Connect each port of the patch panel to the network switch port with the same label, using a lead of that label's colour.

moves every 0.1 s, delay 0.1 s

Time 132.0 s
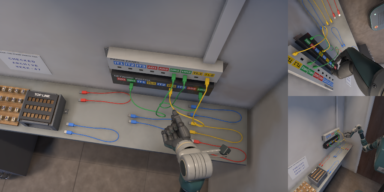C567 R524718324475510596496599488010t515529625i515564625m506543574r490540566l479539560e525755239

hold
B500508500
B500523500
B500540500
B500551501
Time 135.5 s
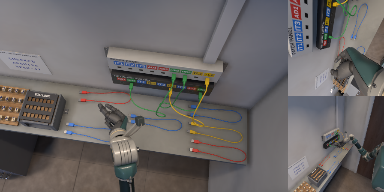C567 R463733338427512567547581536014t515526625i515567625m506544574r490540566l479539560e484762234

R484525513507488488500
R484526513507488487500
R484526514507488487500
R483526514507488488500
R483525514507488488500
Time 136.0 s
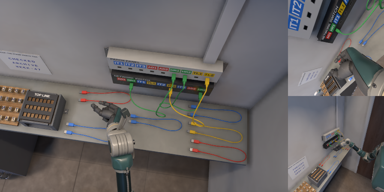C567 R454747345417522551552563557014t515526625i515567625m506544574r490540566l479539560e482764234

R483525513507488487500
R483525513507488487500
R483526514507488487500
R483526514507488488500
R483525514507488488500
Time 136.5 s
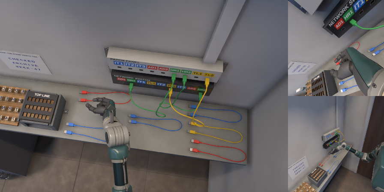C567 R445762352414536535549543576014t515526625i515567625m506544574r490540566l479539560e480764239

R483525513507488487500
R483525513507487487500
R484525513507488487500
R486525514507488487500
R487526514507488488500
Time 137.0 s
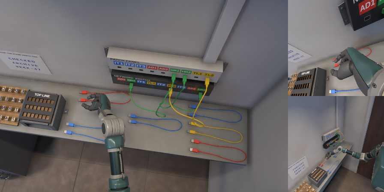C567 R437777359417552521537522590014t515526625i515567625m506544574r490540566l479539560e476763246

R491526515507488488500
R494526516507488487500
R497525516507488487500
R499524515506489488500
R500515509504493492500
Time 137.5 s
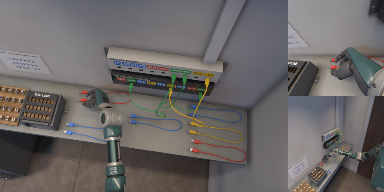C567 R434792368427568510518504598014t515526625i515567625m506544574r490540566l479539560e472759257

R499505502
hold
hold
hold
hold
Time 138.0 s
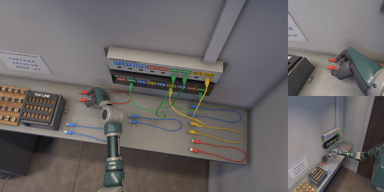C567 R435794369430571509514501599014t515526625i515567625m506544574r490540566l479539560e471759258

R493505502500496500500
R487511504500493500500
R486514505500493500500
R490513503500495500500
R494512500
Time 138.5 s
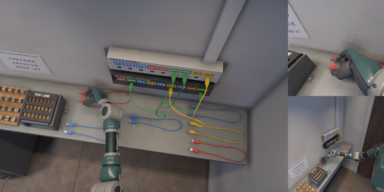C567 R430800371429570502504501600014t515526625i515567625m506544574r490540566l479539560e466758264

R497509499
R498506499500500499500
hold
R499501499
hold
Rt499504500i500499501
Rt499507500i500497501
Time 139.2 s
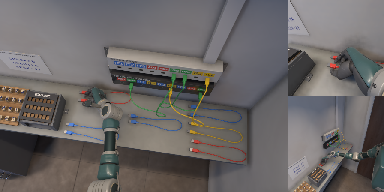C567 R430802371429571502504501600014t516526625i515567625m506544574r490540566l479539560e465758265

Ri500496500
Rt499506500i500493500
Rt499505500i500493500
Rt499505500i500493500
Rt499502499i500496499
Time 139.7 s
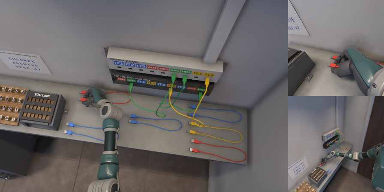C567 R430802372429571502504501600003t516534625i516561626m506544574r490540566l479539560e465758265

Rt499507497i501492497m500500499r500500499l500500499
Rt500513495i502487495m500500497r500500497l500500497
Rt501516494i503485494
Rm500500497r500500497l501500497
Rt500515495m500500497r500500497
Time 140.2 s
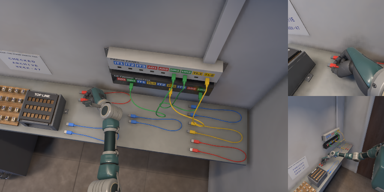C567 R430803371429571502504501600001t516535624i516558626m506544572r490540564l479539557e465758265

Rm500500497r500500497l501500498
Rm500500497r500500497l500500498
hold
Rm500500497r500500497l500500498
R499498498
R499486494500501500500m500500497l500501498
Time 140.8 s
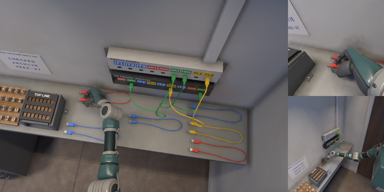C567 R430803371429571502504501600001t516535624i517559626m506544566r491540559l479540553e465758264

R499471488500504500500t501512497i501487496m500500497r499501498
R502462477500509500500t501508498i500492497m500501498
R507463467500513500500t501507498i500493498r499502499l500501499
R516473463500516501500t501509497i501492497l500501500
R524484463500518501500t502510497i502490497r500502500l500501500
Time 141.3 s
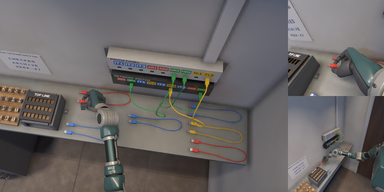C567 R432788361431571512519501598002t515535624i516559626m506545563r490542557l478541551e477762247

R529491464499519501500t502511496i502488496
R530494464499518501500t502513496i502487496r500501499
R530495464499518500500t502514496i502485495l500500499
R530496464499519500500
R529494466499519500500t502514495m500500499
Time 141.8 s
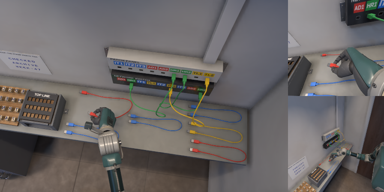C567 R449784343439571534551502586002t516535624i516559626m506545563r490543556l478542551e481767222

R527493468499518500500
R524489472499518500500
R520485477499519501500
R516481482499519501500
R512478486499519500500
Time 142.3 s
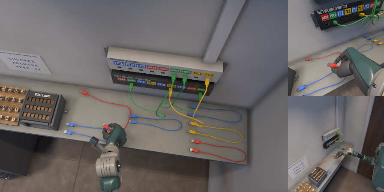C567 R463777329454571553577504563002t516535624i516559626m506545562r490543556l478542551e474771209

R509474490499519500500
R506471493499519500500
R504469496499519500500
R501468499499519500500
R500468503499519500500e487502542
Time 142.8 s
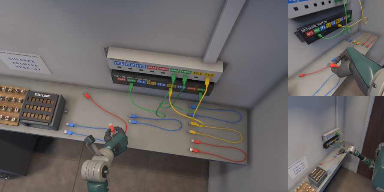C567 R469763325475572565594504533002t516535624i516559626m506545562r490543556l478542551e464775219

R501470508499518500500
R503475518499518501500
R503481529499518501500t501512496i502487495
R503490542499516500500t501510497i502488496
R504498549499513499500t500506499i501493498e489483548
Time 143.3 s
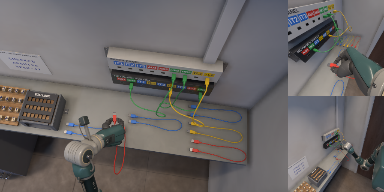C567 R472750335497573569600505499002t516535624i516559626m506545562r490543556l478542551e456772246

R504503547499509500500i501492497m500500501r500500501l501500501e493483539
R504505541500506500500t501509497i501491497e496484530
R503507536t502511496i502489496e506484523
R502507531t502513496i502488496r500500499e516484517
R502505517500500500500t501514496i502487496l500500499e514489510
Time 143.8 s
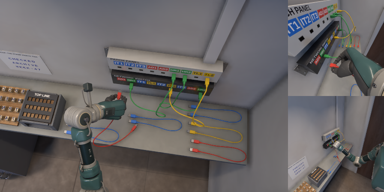C567 R475752358506574567599504486002t517534624i516558625m506545563r490543557l478542552e457763262

R501502505t501515495i503486495m500500499
Rt500513496i502487496
Rt500508498i501491497
Rt500506498i500493497m500500501r500500501l500500501
Ri501493498
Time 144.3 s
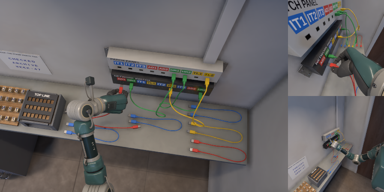C567 R475753361506574567599504486002t516535625i516559626m506545562r490543556l478542551e459762262

Rm500499502
Rr500500501l501499501
hold
hold
hold
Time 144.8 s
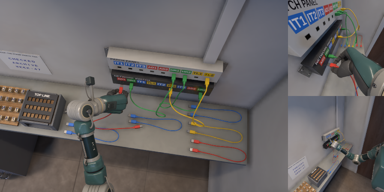C567 R475753361506574567599504486002t516535624i516559626m506544564r490543557l478541552e459762262

hold
R498499502502500496500
R497499504503500494500
R497500505503500495500
R498500504
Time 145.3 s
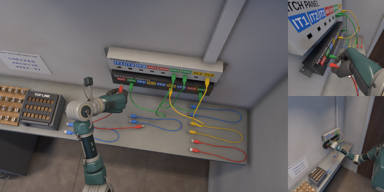C567 R475753362510571569599499486002t516535624i516559626m506544564r490543558l478541552e459762262

R499500503
R499498503
R499498502
R499499502
hold
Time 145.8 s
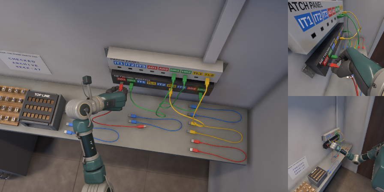C567 R475753364511571570599499486002t516535624i516559626m506544564r490543558l478541552e458762263

R499500501t500507498i501491497
Rt501509498i502490497
Rt501510497i502488496m500501499r500500499l500501499
Rt501512497i502487496
Rt501513496i502486495m500501499
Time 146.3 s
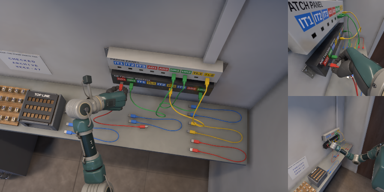C567 R475753364511571570599499486002t516535624i516559626m506545564r490543557l478541552e458761263

Rt502514495i503485494r500501499
hold
hold
Ri502485495
Rt502515495i502483494
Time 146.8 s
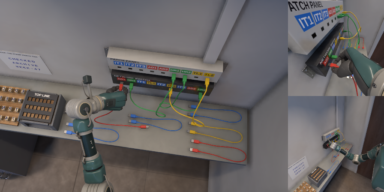C567 R475753364511571570599499486002t516535624i516559625m506545563r490543556l478542551e458761263

R499499502t502516495
R500499503501500499500i503482493m500500499
R499500503507501498500t502517494
R499502502514503497500
R498503501518504497500
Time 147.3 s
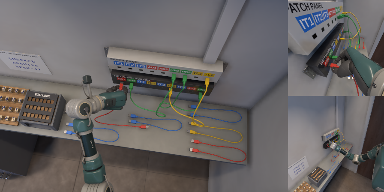C567 R476753365513566574599498485001t515535624i516559625m506545562r490543556l478542551e457763261

R498502501519504497500e500510485
R498503501518503496500
R498503501517503496500
R498502501511502498500t505516494
Rt502516494
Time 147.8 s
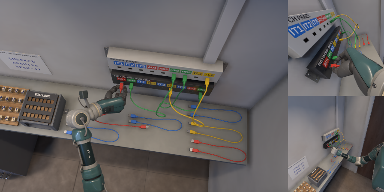C567 R475754366522540589597498477001t514536624i516559626m506545562r490543556l478542551e457768254

R499499502
hold
hold
hold
hold
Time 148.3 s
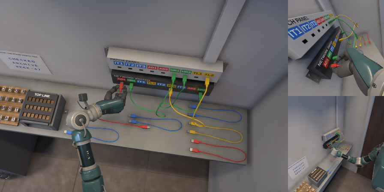C567 R475754366522539590597498477001t514536624i516559626m506545562r490543556l478542551e457768254

hold
R499500504502501499500t503519493i504479491
R499500505502502499500t504524490i505474488
R499499507t504525490i505473488e502495507
R500500509e506494507
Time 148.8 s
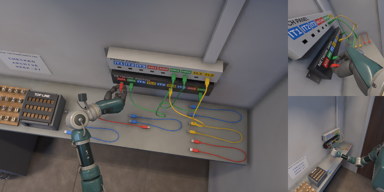C567 R475754366524537590597498475000t513537623i516559626m506545562r490543556l478542551e456767255

R501500509e505495506
R501501511e502495507
R501501512e504494508
R501501512e506494508
R501502511e504495506
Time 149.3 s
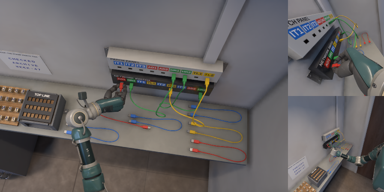C567 R476753367524537590597498475000t511537623i516559626m506545562r490543556l478542551e459766257

Re502496505
hold
hold
hold
hold
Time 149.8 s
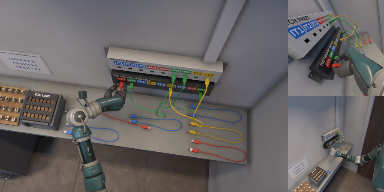C567 R476753368524537590597498475000t512537623i516559626m506545562r490543556l478542551e459765257

hold
R499500503
R499500500t505517494i504480492m500500502r499499501l501499501
R499500500t504503499i501494497m500499507r500499503l501497503
R499498499t502494501i498504500m500500508r500496507l501498507
R498496493t501492501i496505500m500498508r500498508
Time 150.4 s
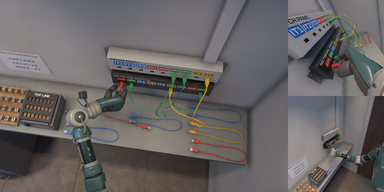C567 R476754368524537590597498475001t514536624i518560626m507544567r490542558l479540553e459766256

R496494484t502492501i498504500m500499506r500499507l500500504
R495494471499499499500t500496500r500500505l500500502
R494493461497497498500t500499500r500500502e513509473
R493496452496495497500t500501500e518509465
R493497448495494496500t500501500i500499500r500500499e519508460
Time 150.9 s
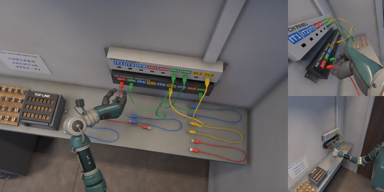C567 R474751355522539589598496478011t515528624i515565626m507543574r490540567l479539559e464770244

R492498446494494496500e519506457
R492498446493494496500e519502457
R492499446493493496500e520499456
R494500449492492495500e522494455
R498503460490491494500e526489461
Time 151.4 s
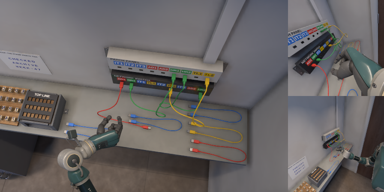C567 R470751326514548587599487491009t515529624i515564626m507543574r490540566l479539559e475771221

R503507472489489493500e530482467
R507510485488488492500e532479474
R509511492488488492500e532476480
R510511497488488493500
R511512500487488493500
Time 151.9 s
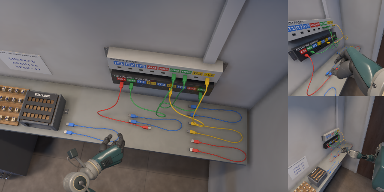C567 R473756315504564577596475516009t515529624i515564626m507543574r490540566l479539559e490760208

R511512502487488492500
R511513503488487492500
R511513504488487492500
R511512503488488493500
R511511503488488493500
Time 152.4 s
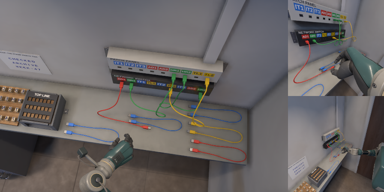C567 R479764316499580560585469544009t515529624i515564626m507543574r490540566l479539559e503746206

R511512504488488492500
R511512504488488492500
R510513504488488492500
R510513503488488492500
R510513503488488493500
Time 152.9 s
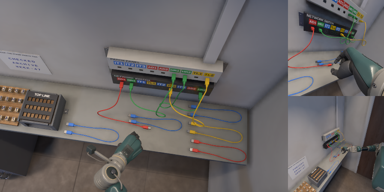C567 R486772318499592540568471568009t515529624i515564626m507543574r490540566l479539559e510734209

R510512504488488493500
R511513505488488493500
R511513506488488492500
R510513507488487492500
R509514510488487492500
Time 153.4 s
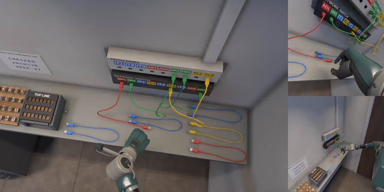C567 R493779320506598519547481586009t515529624i515564626m507543574r490540566l479539559e513729214

R509515514488488493500
R508515521489489493500
R507514528490489493500
R504514533491490493500
R503511533492492494500
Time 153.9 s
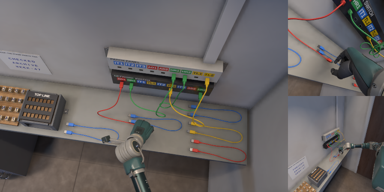C567 R498788330516599500525496597009t515529624i515564626m507543574r490540566l479539559e508736229

R501506520495495497500
R499501506
hold
hold
hold
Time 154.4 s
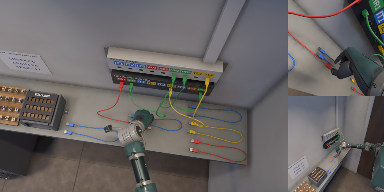C567 R499790337520598495519501598009t515529624i515564626m507543574r490540566l479539559e505738235

hold
R498505501499500493500t500497500i500503500
R497509501498501486500
R496511502497501484500
R496511502497501484500
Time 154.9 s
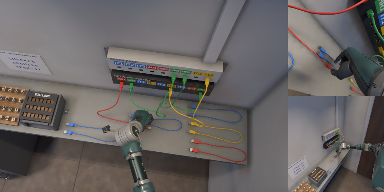C567 R499793338532594493520501598013t515527624i515566626m507543574r490540566l479539559e502741239

R497512502497501484500
R497513501497500484500
R497512501497500486500
R497513501497500488500e490506511
R499512500498501491500
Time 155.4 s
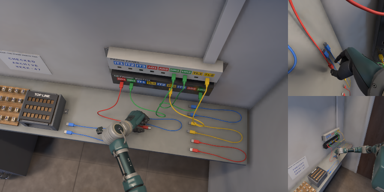C567 R498799339556582487521501598014t515526624i515567626m507543574r490540566l479539559e496746245

R500510499499500494500
hold
R499502499
R499501499i500501500
hold
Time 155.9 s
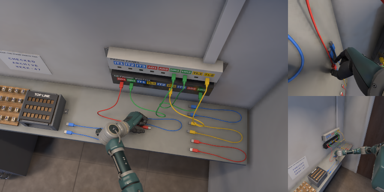C567 R499802339562577486521501598014t515526624i515566625m507543574r490540566l479539559e494747246

R499500499500501500500t500504500i500497500
R499501498500503500500t500505500i500495500
R499501498500504501500t500505500
R499501498500503501500t501505500i501494500
Rt500504500i501494500
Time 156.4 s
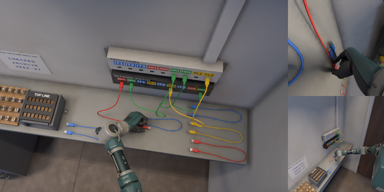C567 R499802339561578484525500597007t515531624i515564626m507543574r490540566l479539559e494748247

Rt500504500i501493500
Rt500504500i501492499
Rt500505500i501491499
Rt500503500i501491499
Rt500505499i501491498
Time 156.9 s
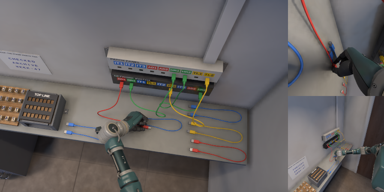C567 R499802339561578484525500597001t515535625i515559627m507543574r490540566l479539559e493748247

R500501497t501511497i502486496m500500497r500500497l500500498
R500499497t501514496i503483495l501500497
R499495496i503484495m500500497r500500497
R499492496m500500497r500500497l501501498
R499491496t501511497i502487496m500500497r500500497l500500498
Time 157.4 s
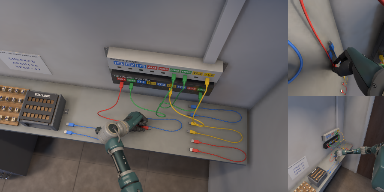C567 R499801338561578484525501597000t514536625i517557627m507543570r490540563l479539556e494747246

Rt501508498i501490497m500500497r500500497l500500498
Rm500500497r500501498l500501498
Rm500501498l500501499
Rm500501500r499502500
R498498496500500499500
R495493478497497497500
